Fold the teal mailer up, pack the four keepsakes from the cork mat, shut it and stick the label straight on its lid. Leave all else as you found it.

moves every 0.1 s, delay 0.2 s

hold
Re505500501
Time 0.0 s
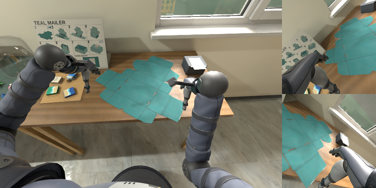C552 R550610334500600500516500599096t515488623i521606624m504606625r487607622l472604602e551626266 L446601350500600500484500401096t515512623i521394624m504394625r488393622l472396602e387595285 E509552

Re513500501
hold
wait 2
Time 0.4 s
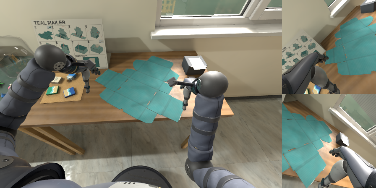C552 R550610334500600500516500599096t515488623i521606624m504606625r487607622l472604602e554627266 L445601350500600500484500401096t515512623i521394624m504394625r488393622l472396602e387595285 E509552

B500500501
B498500511
B494500528
R499499499 B490500545
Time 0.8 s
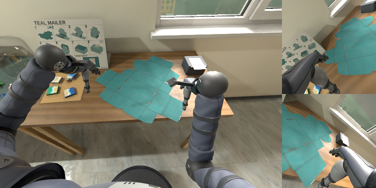C552 R550610334500600500516500599096t515488623i521606624m504606625r487607622l472604602e554626266 L445601350500600500484500401096t515512623i521394624m504394625r488393622l472396602e386595285 E509552

L497499498 B488499554
R498499499 L498499498 B488499554
B491500544
B495500526
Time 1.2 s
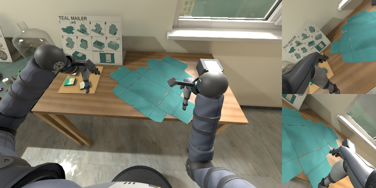C552 R550610334500600500516500599096t515488623i521606624m504606625r487607622l472604602e556627266 L445601350500600500484500401096t515512623i521394624m504394625r488393622l472396602e388595288 E509552

hold
R503501501 L502501502
R502500500 L502500501
hold
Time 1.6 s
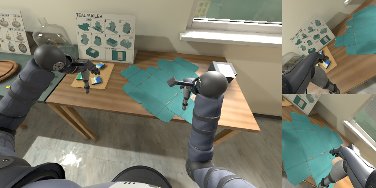C552 R550610334500600500516500599096t515488623i521606624m504606625r487607622l472604602e554626266 L445601350500600500484500401096t515512623i521394624m504394625r488393622l472396602e386595285 E509552

hold
hold
L500500500
hold
hold
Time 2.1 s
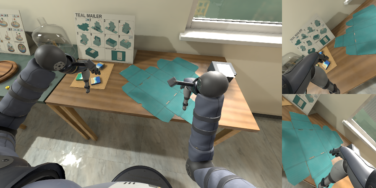C552 R550610334500600500516500599096t515488623i521606624m504606625r487607622l472604602e554626266 L446601350500600500484500401096t515512623i521394624m504394625r488393622l472396602e387595285 E509552

R500502500 L500502500
R500508500e500508500 L500508500e500508500
R500515500e500516501 L500515500e500516501
R500519500e500520502 L500518500e500520501
R500515500e500516501 L500515500e500516501
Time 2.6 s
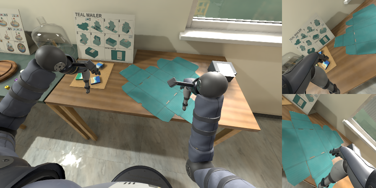C552 R550610334500600500516500599096t515488623i521606624m504606625r487607622l472604602e554627266 L445601350500600500484500401096t515512623i521394624m504394625r488393622l472396602e387595285 E509552

R500508500e500509501 L500509500e500509500
hold
hold
hold
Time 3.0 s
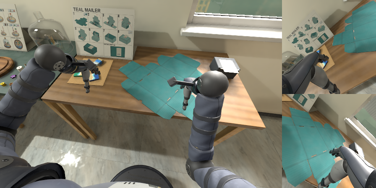C552 R550610334500600500516500599096t515488623i521606624m504606625r487607622l472604602e554626267 L445601350500600500484500401096t515512623i521394624m504394625r488393622l472396602e387595285 E509552

hold
E497499
E483495
E467490
E461488
E471491
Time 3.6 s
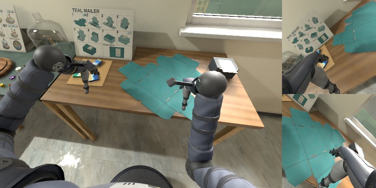C551 R547610336500600500512500599096t515488623i521606624m504606625r487607622l472604602e553627268 L441601348500600500488500401096t515512623i521394624m504394625r488393622l472396602e385595281 E507551

hold
hold
hold
hold
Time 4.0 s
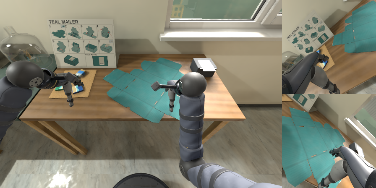C549 R534611340500600500500500600096t515488623i521606624m504606625r487607622l472604602e549627274 L428602340500600500500500400096t515512623i521394624m504394625r488393622l472396602e380596266 E500549

hold
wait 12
R497497503501499500500e506499504
R493494508503498500500e515496511
R489491512503498499500e524492518
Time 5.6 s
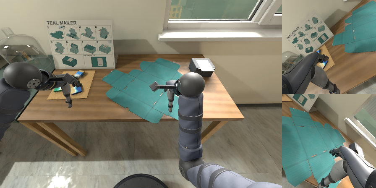C549 R533610341500600501499499600096t515488623i521606624m504606625r487607622l472604602e550627275 L428602340500600500500500400096t515512623i521394624m504394625r488393622l472396602e380596266 E500549

R487491515503498499500e532487524
R487493517503498499500e541481528
R491498516501500498500e547475529
R499503515498503498500e550469528
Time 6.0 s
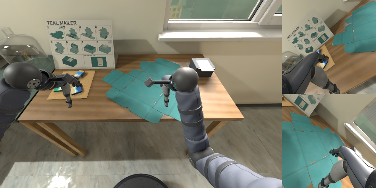C549 R528607347502600505496495600096t515488623i521606624m504606625r487607622l472604602e563621284 L428602340500600500500500400096t515512623i521394624m504394625r488393622l472396602e380596266 E500549

R509508514496507498500e552464525
R520512513495511498500e551461520
R529513512494514498500e548460513
R535512510493515499500e542463507
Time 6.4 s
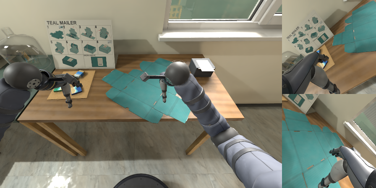C549 R531610353507600500506500600096t515488623i521606624m504606625r487607622l472604602e585606295 L428601339500600500500500400096t515512623i521394624m504394625r488393622l472396602e380596266 E500549

R535510507494515499500e535468503
R531508504496514499500e527474501
R522504503498510500500e518482499
R511502501499505500500e509491499
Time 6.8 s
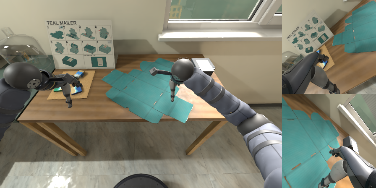C549 R546614356508599490528507596096t515488623i521606624m504606625r487607622l472604602e600592297 L428602339500600500500500400096t515512623i521394624m504394625r488393622l472396602e380596266 E500549

R503500500
hold
hold
hold
R508509491t500507501i500493501m500492500r500493500l500495503 L511499518500506501500t500493501i500507501m500508500r500508500l500505503
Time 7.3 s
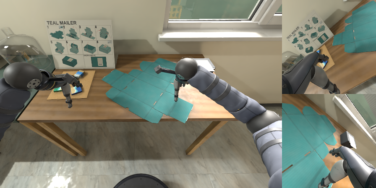C549 R549615356507599489532508594096t515488623i521606624m504606625r487607622l472604602e602590297 L428602339500600500500500400096t515512623i521394624m504394625r488393622l472396602e380596266 E500549

R515517483t500512501i500488501m500488500r500488500l500491505 L521499536500512502500t500489501i500512501m500512500r500512500l500509505
R514519487499500501500t500512501i500487501m500488500r500488500l500491504 L527500544499514502500t500488501i500513501m500512500r500512500l500509504
R509515494t500504501i500499500m500499500r500494500 L527500544499514502500t500495501i500501500m500501500r500506500
R503509498t500515501i500493501m500497500r500495500l501496502 L526500544500514502500t500484501i500507501m500503500r500505500l500504502
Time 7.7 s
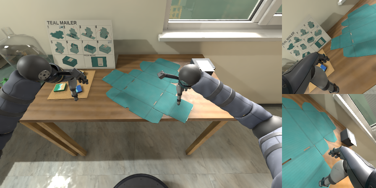C549 R553620351507599488532509594081t515499624i521594626m504595625r488596622l472596606e607592291 L435602352498600499486499401081t515502624i521406626m504405625r488404622l472404606e387596278 E500549

R501503501t500502500i500500499m500499500 L526500544501514502500t500496500i500501500m500501500
R501500503t500514500i500492500m500495500 L527499544501515502500t500485500i500509500m500506500
R501500503t501523498i500488500m500491500 L528500544500515502500t500505499i500499499m500503500l501501500
R501500503t500500499i500498500m500499500 L528504543500514502500t500496500i500502500m500503500
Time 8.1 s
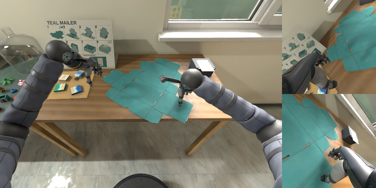C549 R554623352507599488532509594066t515510625i521589626m504592625r488591622l473592608e608593290 L447601373494600499463497407064t515489625i521412626m504408625r488409622l472408608e399593294 E500549

R501500503t500488499i500504500m500500499 L526510542500514502500t500508499i500497500m500501500
Rm500502500 L524517540501514502500i500499500l500501500
R500500502 L524524538501514502500l500501501
R501500502 L523529536500514502500l500501501
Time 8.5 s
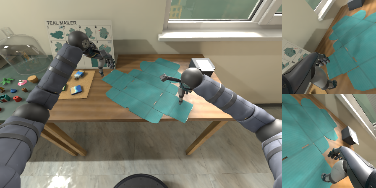C549 R555623352507599488532509594069t515506624i521589626m504590625r488591622l473592608e608593290 L457605389491600499446494416069t515494625i521410626m504410625r488409622l473408608e414588306 E500549

L522530535500514502500
R500501500 L520528532501513502500l500499500
R500502500 L517525527501511501500
R500505500 L512522519501508501500
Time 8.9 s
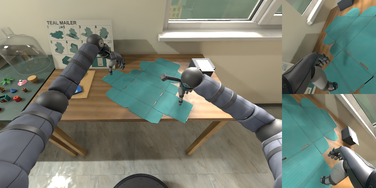C549 R555623353507599488532509594072t515503624i521590626m504590625r488591622l473592608e608593290 L466618404488599500431492429072t515497624i521410626m504410625r488409622l473409609e431581314 E500549

R500508500 L508519512501505501500
R500510499 L504515506
R500509500 L501512502
R500506500 L500508500
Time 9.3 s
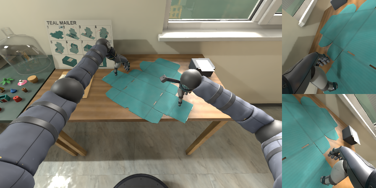C549 R555626353507599488532509594072t515503624i521590626m504590625r488591622l473592608e608594289 L470626410486599502425491435072t515497624i521410626m504410625r488409622l473409608e443573318 E500549

R499505499 L499506500
R500505500i500501499 L499506500
hold
Ri501501500 L499506500
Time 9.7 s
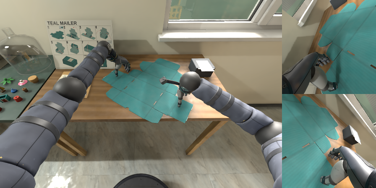C549 R555627354507599489532508594072t515503624i520590625m504590625r488591622l473592608e608595290 L471627411487599503425492435071t515497624i521411626m504410625r488409622l473409608e444573319 E500549

Li500498500
hold
hold
R498504499 L498505498
R496502497i502501500 L497504495
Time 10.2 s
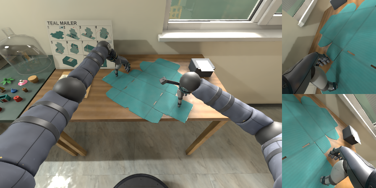C549 R555627354507599489532508594072t515503624i520590625m504590625r488591622l473592608e608595290 L471627411487599503425493435071t515497624i521411626m504410625r488409622l473409608e444573319 E500549

R493502496 L497503493i501498500
R491502496 L497503491
R492502497499499500500i501498500 L497503489i502502500
R495502497499498500500i501497501 L497503488499498500500
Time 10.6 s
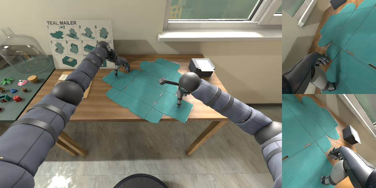C549 R553627352507599489533508594074t515503624i521593625m504590625r488591622l473592608e607595290 L470627408487599503425492434073t515497624i520407625m504410625r488409622l473409608e438579316 E500549

R497501497499497500500i501497501 L496503488499497500500i501503500
R499501497499497500500i501496501 L495503487499497501500i500503500
R501502497499496500500 L493502485499496501500i500504500
R502502497499494500500i500496500 L492503481499495501500
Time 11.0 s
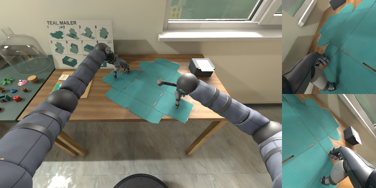C549 R551627351507599489530508595074t515503624i522592626m504590625r488591622l473592608e607595290 L468627404487599503427493432073t515497624i522407625m504410625r488409622l473409608e432586313 E500549

R501502496499493500500 L491503476499494500500i500504501
R502502495499492500500i499496500 L489502471499492500500
R502502495499491500500i499496500 L488502467498491500500
R502502495498490500500 L488503465498490501500
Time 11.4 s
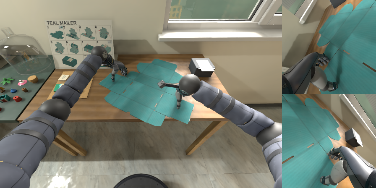C549 R552627350509599490520508598073t515503624i522591625m504590625r488591622l473592608e610594287 L465627394487599502434493425072t515497624i521409625m504410625r488409622l473409608e422594306 E500549

R501502495498490500500 L488503465498490501500
R500502495499490501500 L488503464499490500500e475512478
R500502495499490501500 L489503464499490500500
R499502495499490500500 L489503463498491501500i500504500
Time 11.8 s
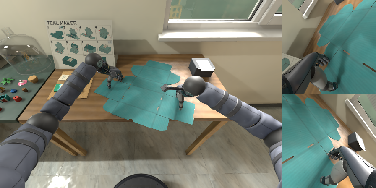C549 R553627348510599491506508600072t515503624i520590625m504590625r488591622l473592608e613593285 L460627379487599500445493417072t515497624i521409625m504410625r488409622l473409608e411601296 E500549

R499502495499491500500 L490502463498491501500
R498502495499491500500 L491503463498490500500
R497502495499490500500 L491503463498490500500
R497502495499490500500i501498501 L491502464498490501500
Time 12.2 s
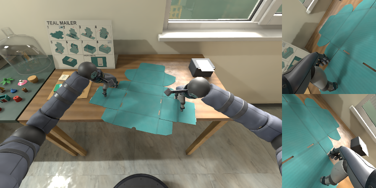C549 R552627347511599493492508599072t515503624i520589625m504590625r488591622l473592608e616592282 L456627364487599498457493410072t515497624i521410625m504410625r488409622l473409608e402605286 E500549

R496502496499491500500 L493502467498491501500
R496502496499492500500e504495499 L494502471498493501500
R497502497499494500500 L495503476498494500500
R498502498499495500500i502499500 L496503481498495500500
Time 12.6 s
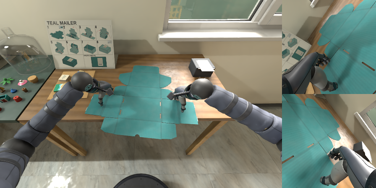C549 R551627345512599494479508597072t515503624i520589626m504590625r488591622l473592608e618590281 L453627350488599497469493405072t515497624i521410625m504410625r488409622l473409608e397607278 E500549

R498502498499496500500 L498503486498496501500
R498502498499497500500 L498503490i500502501
R499498499 L498499494
R500493501 L498494498499499500500
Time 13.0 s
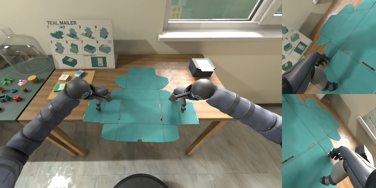C549 R550627345512599495474508596072t515503624i521589626m504590625r488591622l473592608e619589281 L452626345488599496474493404072t515497624i521410625m504410625r488409622l473409608e395608275 E500549

R501486503i500501500 L498487502
R501481503i499501500 L498482503i500499499
R501484503 L499484503
R501491502 L499492501
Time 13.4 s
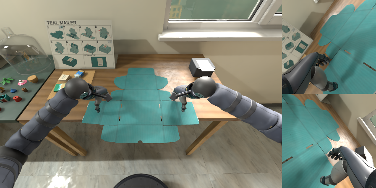C549 R551622345512599494473509596072t515503624i522590626m504590625r488591622l473592608e619588282 L451622344488599495475492403071t515497624i521412626m504410625r488409622l473409608e395606277 E500549

L499497501i500499500
hold
hold
hold
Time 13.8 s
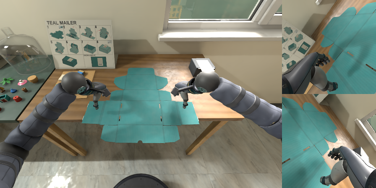C549 R551619346512599494473509596072t515503624i521590626m504590625r488591622l473592608e619587283 L451619345488599495475492403072t515497624i521410625m504410625r488409622l473409608e395605278 E500549

B497500500
B486500500
B471500500
B459500502
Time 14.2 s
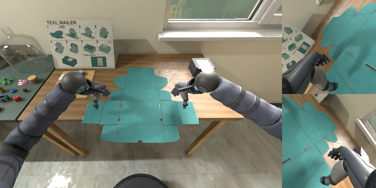C549 R551620345512599494473509596072t515503624i521590626m504590625r488591622l473592608e619587281 L451620344488599494475491403072t515497624i521410625m504410625r488409622l473409608e396605277 E500549

L500497495 B454500502
B458500502
B471500502
B487500501
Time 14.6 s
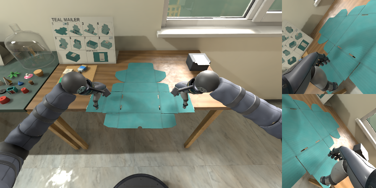C549 R551619346512599495473508596072t515503624i521590626m504590625r488591622l473592608e619587284 L451619345488599495475492403072t515497624i521410625m504410625r488409622l473409608e395606279 E500549

hold
hold
R500500500
hold
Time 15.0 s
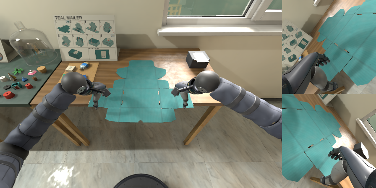C549 R551620346512599494473509596072t515503624i521590626m504590625r488591622l473592608e619587282 L451620344488599494475492403072t515497624i521410625m504410625r488409622l473409608e395605278 E500549

hold
hold
hold
hold
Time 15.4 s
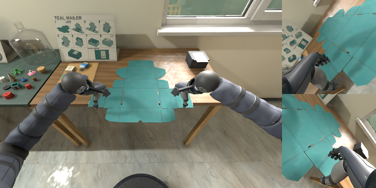C549 R551619346512599494473509596072t515503624i521590626m504590625r488591622l473592608e619587283 L451619345488599495475492403072t515497624i521410625m504410625r488409622l473409608e395605278 E500549

hold
hold
hold
hold
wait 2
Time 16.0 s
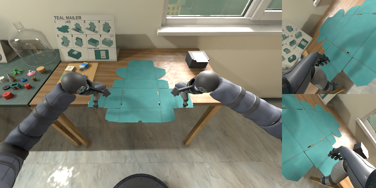C549 R551619346512599494473509596072t515503624i521590626m504590625r488591622l473592608e619587283 L451619345488599495475492403072t515497624i521410625m504410625r488409622l473409608e395605278 E500549

Lt503498501i500497500m500499500
Lt526485501i501488498m500491501r500497500
Lt550459490i503468489m500473499r499488499l498495498
Lt553435471i505457479m500450486r497464490l493482491
Lt525423455i504466480m500450477r496456482l490476485
Lt491435458m500471483l489473478
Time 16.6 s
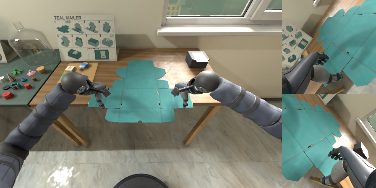C549 R551619346512599494473509596072t515503624i521590626m504590625r488591622l473592608e619587283 L451619345488599495475492403062t573448608i525372611m504370620r486384617l469399604e395605278 E500549

Lt485464475i501493493m500489491r498485489l493484485
Lt485485491i501494493m500495495r499491491
Lt492496499i501495494m500495496l499497496
R501498506499500504500t500502500i500501500r500496500l500497501 L509503499502501499500m500496497l500497496
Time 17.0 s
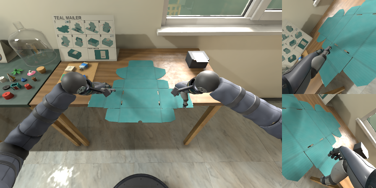C549 R551619346512599494473509596072t515503624i521590626m504590625r488591622l473592608e619587283 L451619345488599495475492403028t561399575i526360601m504350605r483360602l460380589e395605278 E500549

R503493520498501512500t500510500i500497500m500498500 L526509498507504496500
R506490530497502520500t500503500i500499500r500498500 L541513497511507493500t500499500l500497497
R507489532496503525500t500502500i500497500m500497500r500499500 L547514497512508492500
R508489532495503527500t500511500i500495500m500496500 L546515498513507492500l499498497
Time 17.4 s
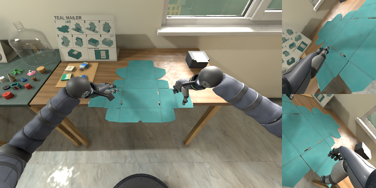C549 R552616355491599490473507596065t515508624i521588626m504589625r488588622l473589609e619586282 L464623344495600506468504405030t556396575i527357597m504346602r483355598l461378587e399610276 E500549

R507490532496503528500t500499500i500499500m500498500 L546516497513507492500l499498497
R506492532496503528500i500500499 L546517496512507492500l499499499
R506493532496503528500t500494500i500501500 L545519496512507492500
R506494532496504528500 L545520495512507492500l500501501
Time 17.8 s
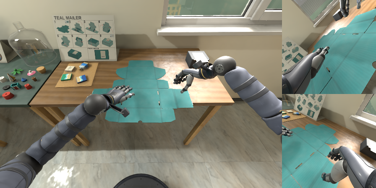C549 R553612367456588485475504597061t515510624i521586626m504586625r488587622l473589609e618589282 L482629344506597522461523411029t556396575i527357597m504347602r483355598l460376584e407619271 E500549

R504499531495504527500 L545520495512507492500l500500499
R501504531495503527500 L541519496511507493500l500500499
R499509531496503527500 L534518497509505494500l501500500
R499513530496503526500 L525516498506503495500l500501501
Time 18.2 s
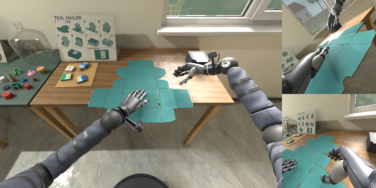C549 R553611381423561482479501598064t515508624i521586626m504586625r488587622l473589609e608595288 L502638343520591537456542421029t556396575i527357597m504347602r483355598l460377584e416626263 E500549

R499514528496503525500 L515514499503502498500
R498513525496503522500 L508512501503501499500
R498511519496502517500 L505510502505500499500
R498509514497502513500 L502508503507500500500
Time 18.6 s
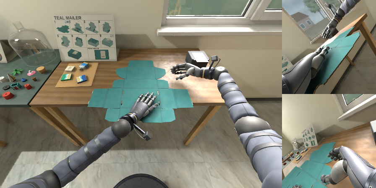C549 R552615394405524483482500598064t515508624i521586626m504586625r488587622l473589609e592597299 L510644343525587543455550426029t556396575i527357597m504347602r483355598l460378585e422630259 E500549

R499505508498502508500 L501507504511500500500
R499503504499501503500 L501506507515500500500
L500506508517499500500
R500500501500500500500 L500505509518499500500m500500499
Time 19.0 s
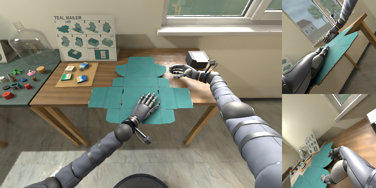C549 R551616397402514484484500599064t515508624i521586626m504586625r488587622l473589609e584590307 L511646345525579556455561434029t556396574i527357597m504346602r483355597l460378585e425632253 E500549

L500505509518500500500m500503503
L500505508516500500500m500500499
L500505506510499500500
R501501500 L499505504505499501500t499500500m501497496
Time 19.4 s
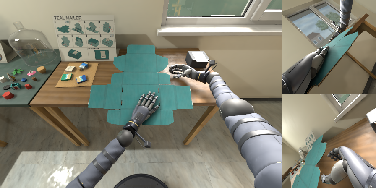C549 R551616397402514484484500599064t515508624i521586626m504586625r488587622l473589609e583589308 L511646349526562574456576452028t556396574i527357597m504349605r483355597l460378585e439636239 E500549

Lm501498496
hold
Lm501499496
hold
